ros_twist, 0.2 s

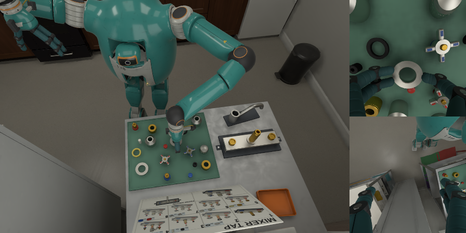R 289 -247 389, 0 0 -100, 0 100 0, 126, tips 0 -75 146, 12 74 147, -12 74 147. L 438 256 31, 0 -1 -100, 97 25 0, 48, tips 0 33 131, 12 -31 131, -12 -31 130. Base. Camera 795 306 877, -50 -7 -86, -13 99 -1

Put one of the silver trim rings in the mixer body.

right_twist: {linear: {x: 0.000, y: 0.000, z: 0.000}, angular: {x: 0.00, y: 0.00, z: 0.00}}
right_gripper: {position: 0.126}
right_thumb: {thumb_x: 0.000, thumb_y: 0.000, thumb_z: 0.000}
right_index: {index_x: 0.000, index_y: 0.000, index_z: 0.000}
right_middle: {middle_x: 0.000, middle_y: 0.000, middle_z: 0.000}
left_twist: {linear: {x: -0.021, y: 0.136, z: 0.121}, angular: {x: 0.00, y: 0.00, z: 0.00}}
left_gripper: {position: 0.033}
left_thumb: {thumb_x: 0.000, thumb_y: 0.000, thumb_z: 0.000}
left_index: {index_x: 0.000, index_y: 0.000, index_z: 0.000}
left_middle: {middle_x: 0.000, middle_y: 0.000, middle_z: 0.000}
cmd_vel: {linear: {x: 0.000, y: 0.000}, angular: {z: 0.00}}
